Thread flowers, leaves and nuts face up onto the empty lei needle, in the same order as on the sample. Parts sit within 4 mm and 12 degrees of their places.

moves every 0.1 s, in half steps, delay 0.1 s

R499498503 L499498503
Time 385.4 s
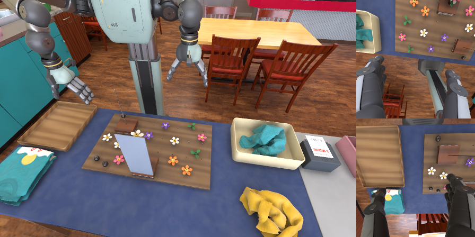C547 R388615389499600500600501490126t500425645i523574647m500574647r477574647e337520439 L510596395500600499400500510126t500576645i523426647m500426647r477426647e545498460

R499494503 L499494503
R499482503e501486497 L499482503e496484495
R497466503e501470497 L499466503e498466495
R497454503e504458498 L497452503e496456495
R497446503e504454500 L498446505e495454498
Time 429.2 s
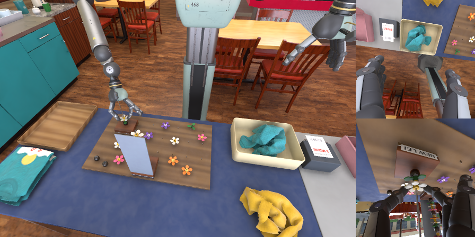C547 R432654398516584449597496524035t500473645i523594637m500526648r477588640e391542484 L613571381500600500400500509126t500576645i523426647m500426647r477426647e648473446

R475472547500498500500i500505496m500504499r500510493
R446476531500492500500t500499500m500501500r500510493
R418476503500486500500i500504497m500499500r500507494
R405478480500484500500i500504496r500505496
R407484465499482498500i500504496
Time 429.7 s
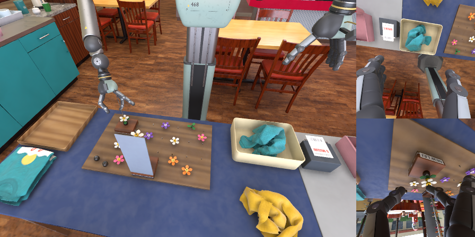C547 R418647404520585450595496531044t500468645i523599633m500530647r477600631e390536496 L613570381500600499400500509126t500576645i523426647m500426647r477426647e648473446

R416490446499480498500
R436498428498480501500i500502498
R469508413498482501500
R499518406500484500500e522526393
R520522405500484500500i500505495
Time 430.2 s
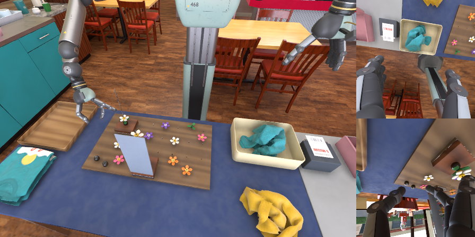C547 R402647384530583454588495548043t500469645i523597634m500529647r477603629e391540483 L613570381500600499400500509126t500576645i523426647m500426647r477426647e648473446

R534524405498486501500
R548530418498488501500
R560530429498488501500
R572530436498488501500
R580532444500490500500
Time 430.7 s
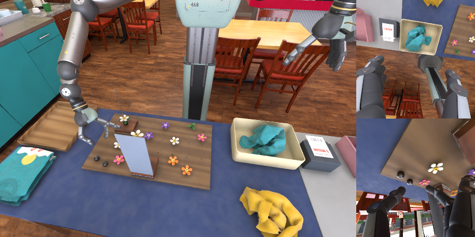C547 R414655361536583458580496560043t500469645i523598634m500529647r477603629e402549456 L613571381500600500400500509126t500576645i523426647m500426647r477426647e648473446

R580530453500492500500
R577528456498492501500
R559522466498494501500
R541514479500496500500
R520504491
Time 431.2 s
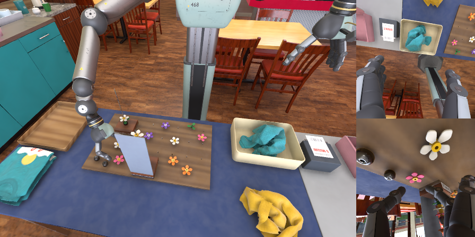C547 R433663348539583460575496566043t500469645i523598634m500529647r477603629e414557441 L614571381500600500400500509126t500576645i523426647m500426647r477426647e648473446

hold
hold
hold
hold
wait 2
R502510499
